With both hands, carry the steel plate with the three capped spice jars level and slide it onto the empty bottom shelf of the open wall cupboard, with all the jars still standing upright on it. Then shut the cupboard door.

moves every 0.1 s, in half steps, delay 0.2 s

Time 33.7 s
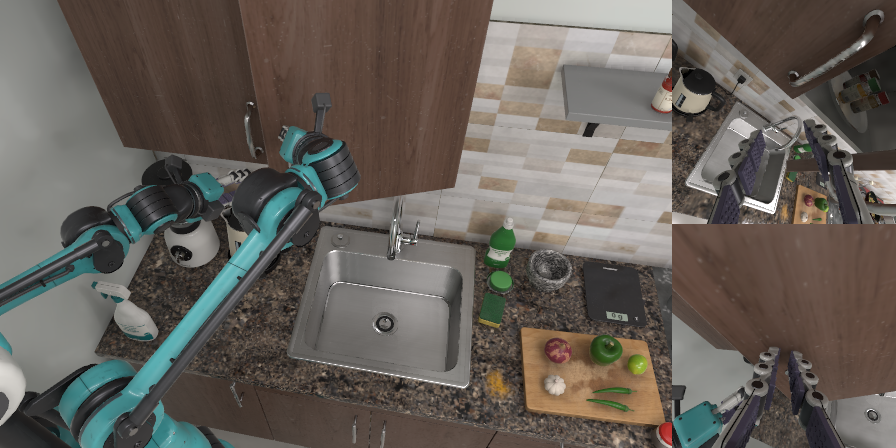C551 R480660434470549582586551500013e430663309 L449701440540556572560424526050e341663326

R493496562498500499500
R494496557498500499500
R496496551
R498496545498500499500
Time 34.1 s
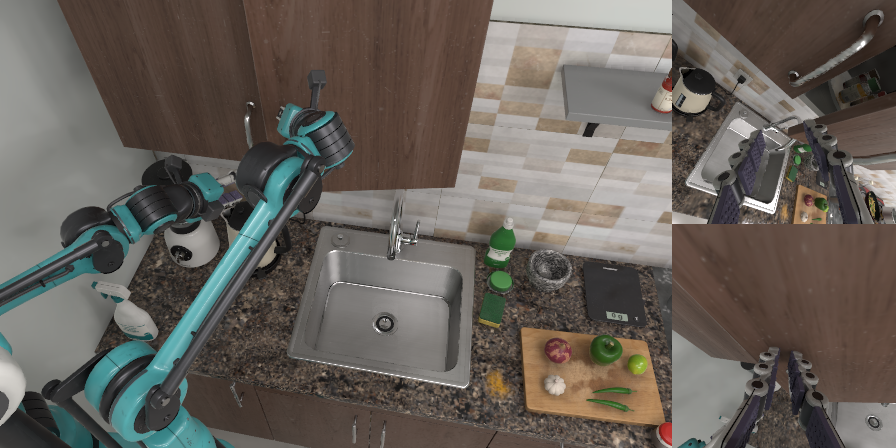C551 R479660445471551581586551500013e436663316 L449701440540556572560424526050e341663326

R498496543
R499496541499500498500
R500496537499502498500
R500496535
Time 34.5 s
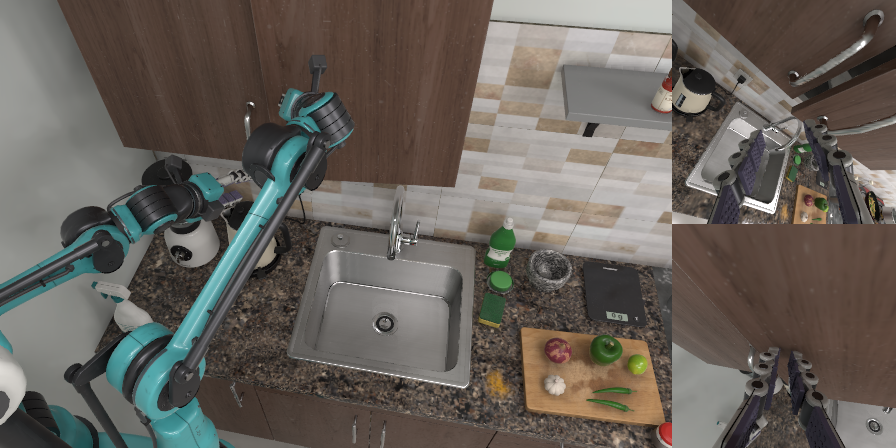C551 R479660455471552580586550499013e441663323 L449701440540556572560424526050e341663326

R501496532498500499500
R499496525498500499500
R500496500
R500496471
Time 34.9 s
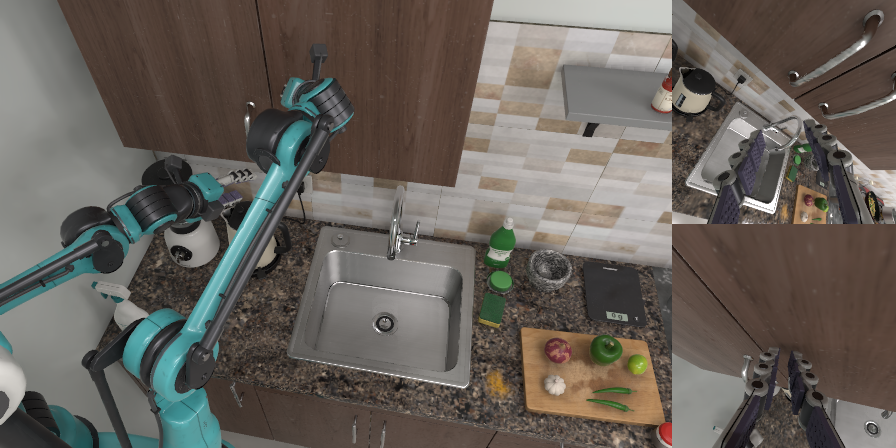C551 R480660461472553580587549498013e444664329 L449701440540556572560424526050e341663326

R500494434
R500494404
R502496390
R502498392500500500537
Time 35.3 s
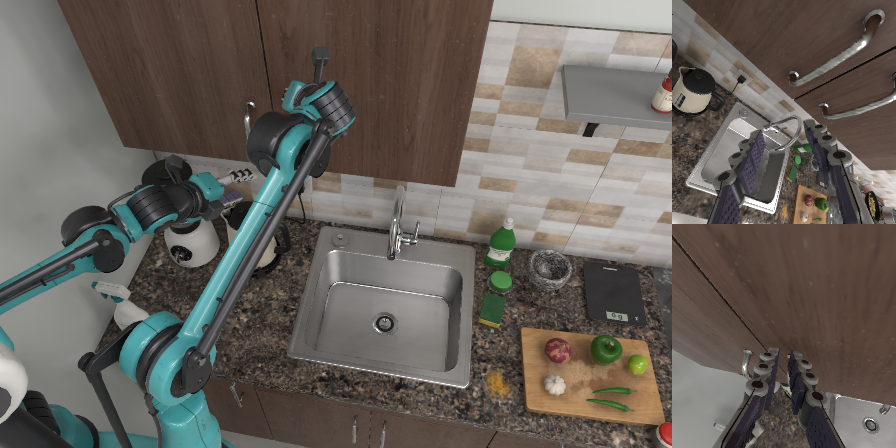C551 R481659456472554579587549498013e443664327 L449701441540556572560424526050e341663326

R502498413
R499498437
R497498466
hold
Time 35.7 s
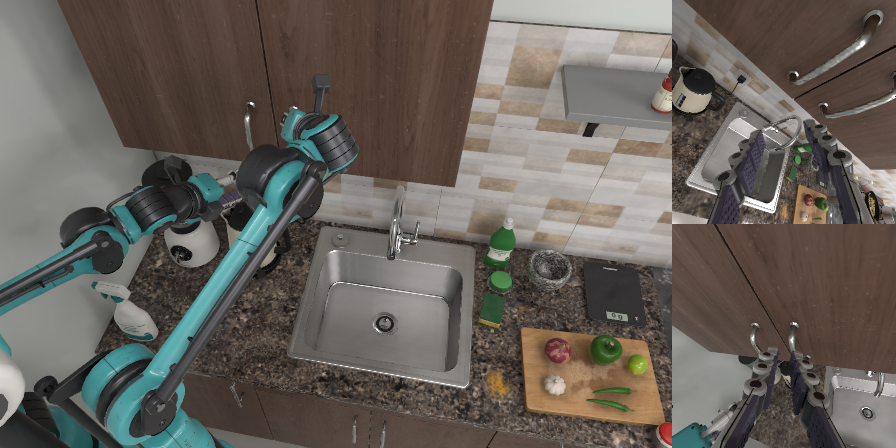C551 R481659439472553580587549498022e435663315 L449701440540556572560424525050e341663326

hold
hold
hold
hold
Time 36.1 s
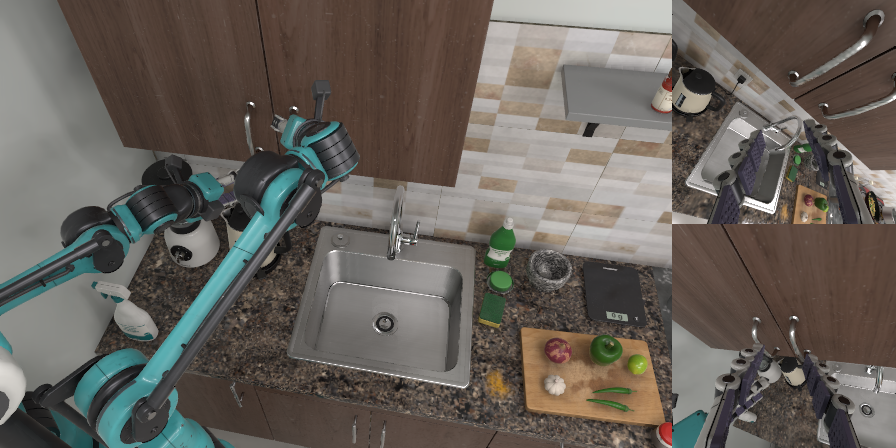C551 R481660436472554580587549498050e433663313 L449701440540556572560424526050e341663326

hold
R497496497
hold
hold
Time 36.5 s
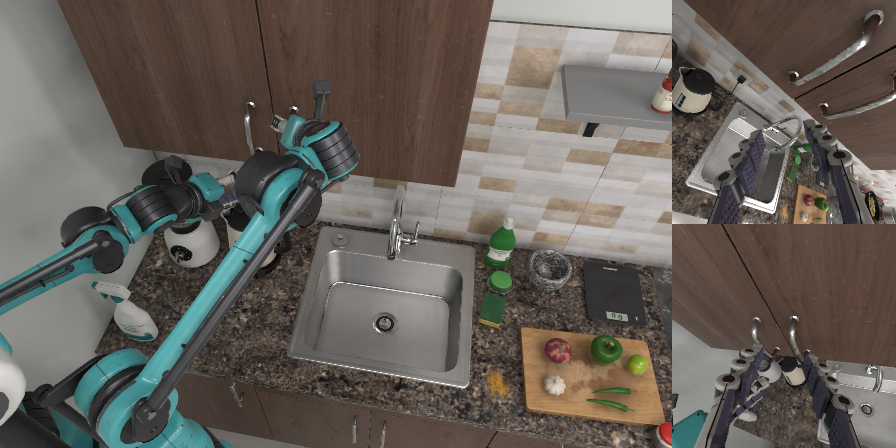C551 R481660436472554580587549497050e434663313 L449701440540556572560424525050e341663326

hold
hold
hold
hold
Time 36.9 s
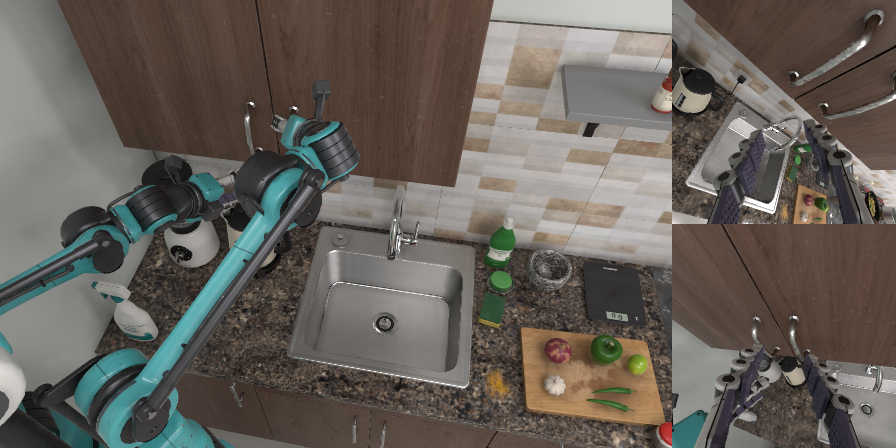C551 R482660436472554580587549498050e434663313 L449701440540556572560424526050e341663326

done
